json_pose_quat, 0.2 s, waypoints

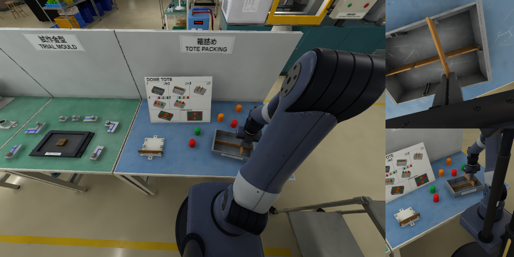R 372 -106 91, -6 1 -100, -21 -98 0, 2. Base. Camera 15 155 713, 59 2 -81, 3 -100 0
{"arm": {"position": [0.372, -0.106, 0.091], "rotation": [0.004, -0.994, 0.105, 0.029], "gripper": 0.002}, "base": [0.000, 0.000, 0.000]}

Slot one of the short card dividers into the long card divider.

{"arm": {"position": [0.374, -0.106, 0.086], "rotation": [0.004, -0.994, 0.105, 0.026], "gripper": 0.000}}
